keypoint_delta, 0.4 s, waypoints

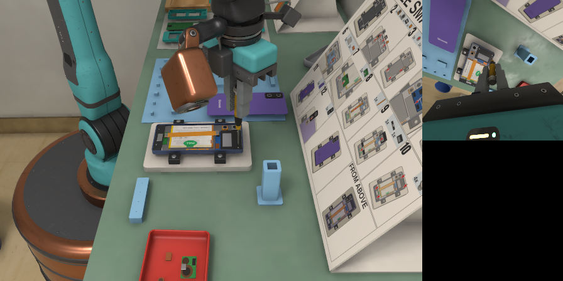R 29 383 518, 0 100 0, 63 0 -77, 15. Camera 1364, -2 66 75, 100 3 0

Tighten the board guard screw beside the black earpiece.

R503499501502501468498501529
